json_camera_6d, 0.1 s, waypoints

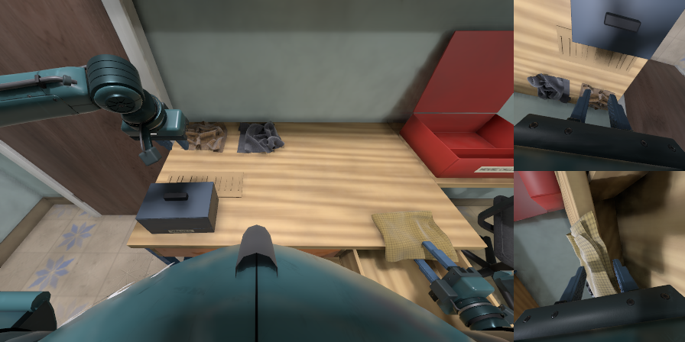R 453 223 493, -1 -50 86, -2 86 50, 49. L -205 -67 465, -1 27 96, -100 1 -1, 32. Base. Head 0 49. Camera 1293, 0 -66 -75
{"right": {"position": [0.453, 0.223, 0.493], "rotation": [1.000, 0.010, 0.018, -0.018, 0.864, 0.504], "gripper": 0.049}, "left": {"position": [-0.205, -0.067, 0.465], "rotation": [0.009, 0.962, -0.274, -1.000, 0.007, -0.009], "gripper": 0.032}, "base": [0.000, 0.000, 0.000], "head": [-0.001, 0.851]}

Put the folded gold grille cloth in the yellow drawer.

{"right": {"position": [0.453, 0.223, 0.488], "rotation": [1.000, 0.010, 0.019, -0.018, 0.863, 0.504], "gripper": 0.026}, "left": {"position": [-0.204, -0.067, 0.466], "rotation": [0.013, 0.958, -0.286, -1.000, 0.011, -0.009], "gripper": 0.032}, "base": [0.000, 0.000, 0.000], "head": [0.011, 0.841]}
